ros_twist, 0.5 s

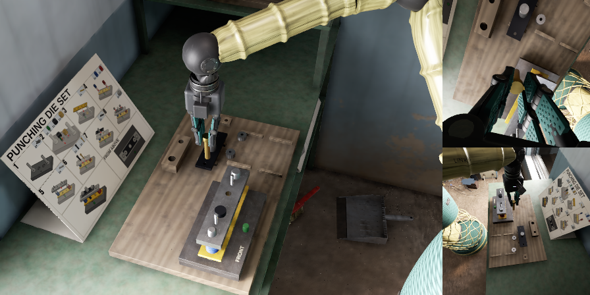R 713 -173 243, 1 0 -100, -98 -19 -1, 18. Camera 354 596 1080, 27 -64 -72, -93 -37 -1

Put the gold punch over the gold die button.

twist: {linear: {x: -0.152, y: 0.131, z: 0.007}, angular: {x: 0.00, y: 0.00, z: 0.00}}
gripper: {position: 0.009}
